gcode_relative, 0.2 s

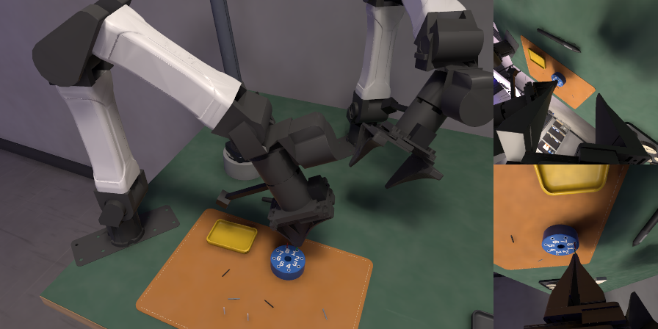R 275 -55 46, 33 35 -88, -74 68 -1, 1. L 262 115 119, -2 -59 -81, 65 61 -45, 75. Camera 620 -337 567, -69 38 -62, 50 87 -2

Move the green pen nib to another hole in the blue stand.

T1 G91 G1 X1.4 Y2.0 Z-0.3 A0.5 B-0.3 C-0.1 S0.1
T2 G91 G1 X0.0 Y0.0 Z0.0 A0.1 B-0.1 C-0.1 S74.8
